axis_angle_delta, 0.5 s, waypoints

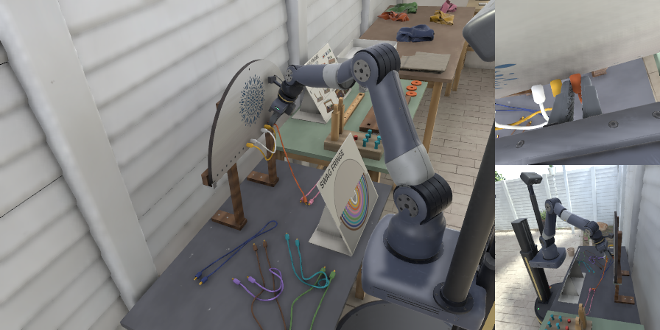R 619 -246 342, 49 -1 -87, -2 -100 0, 13. Base. Camera 28 868 1040, 45 -69 -57, -87 -48 -10

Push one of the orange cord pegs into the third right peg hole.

position: -0.1 0.0 0.0; rotation: 0.14 -0.94 0.31 0.2; gripper: 2.8
base: -0.1 0.0 0.0
